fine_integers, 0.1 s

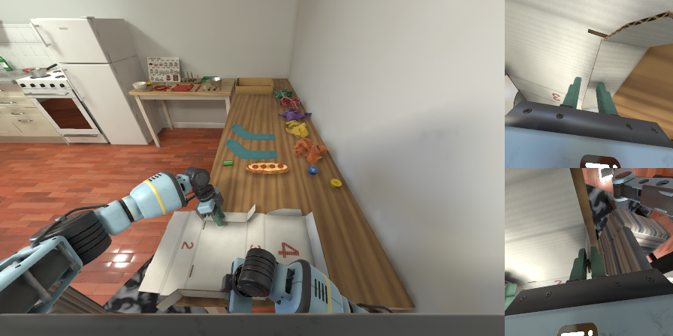R 243 66 40, 1 37 -93, -100 3 0, 9. L 485 125 41, -19 -31 -93, 98 -6 -18, 30. Base. Head 0 41. Camera 114 0 638, 75 0 -66, 0 -100 0
24253,6552,4049,-19783,20367,3811,905,48521,12508,4117,21543,20918,-5490,2951,0,0,0,-10,7203

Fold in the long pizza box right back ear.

24150,6562,3957,-19790,20362,3811,631,48248,12579,3403,21580,21004,-5577,2996,5,1,-1,-21,7222
